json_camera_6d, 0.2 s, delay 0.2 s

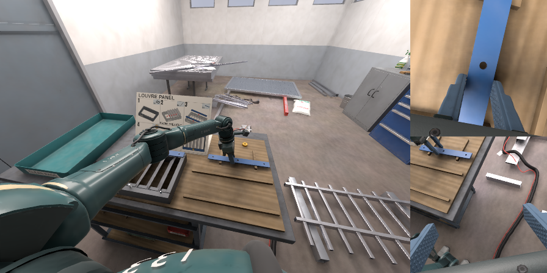R 473 144 224, -28 16 95, 93 -18 31, 110. L 136 111 682, 29 80 53, -19 59 -78, 32. Base. Camera 539, 0 -79 -61
{"right": {"position": [0.473, 0.144, 0.224], "rotation": [-0.220, -0.971, 0.096, 0.933, -0.181, 0.310], "gripper": 0.110}, "left": {"position": [0.136, 0.111, 0.682], "rotation": [0.938, -0.126, -0.324, -0.191, 0.591, -0.784], "gripper": 0.032}, "base": [0.000, 0.000, 0.000]}

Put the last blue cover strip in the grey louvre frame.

{"right": {"position": [0.473, 0.144, 0.224], "rotation": [-0.220, -0.971, 0.096, 0.933, -0.181, 0.310], "gripper": 0.110}, "left": {"position": [0.136, 0.108, 0.679], "rotation": [0.937, -0.124, -0.325, -0.191, 0.597, -0.779], "gripper": 0.000}, "base": [0.000, 0.000, 0.000]}
